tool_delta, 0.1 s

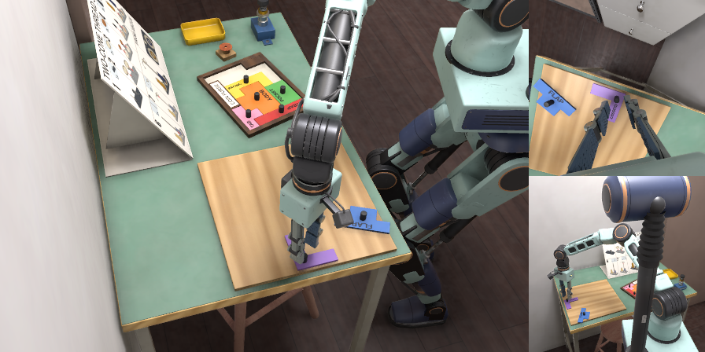R 88 914 629, 0 100 0, -63 0 -78, 34. Base. Camera 980, 1 75 66, 100 -1 0

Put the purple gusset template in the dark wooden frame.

R500501502500500500500 B500500500
